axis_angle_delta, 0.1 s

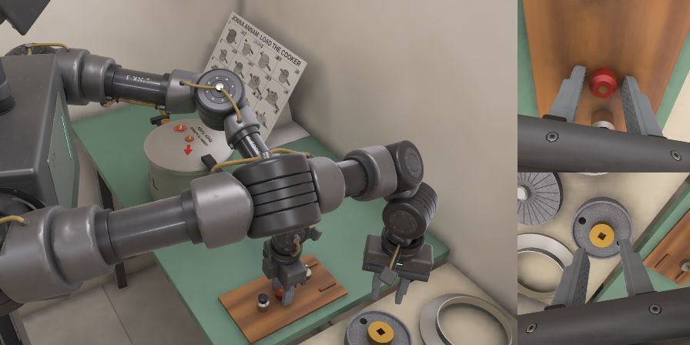R 680 -220 198, 0 0 -100, -91 41 0, 32. L 535 -45 23, 1 0 -100, 24 -97 0, 38. Base. Camera 291 -803 988, 18 76 -62, 98 -20 3

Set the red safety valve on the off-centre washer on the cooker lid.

right position: 0.0 0.0 0.0
left position: 0.0 0.1 0.0; gripper: 2.0
base: 0.0 0.0 0.0
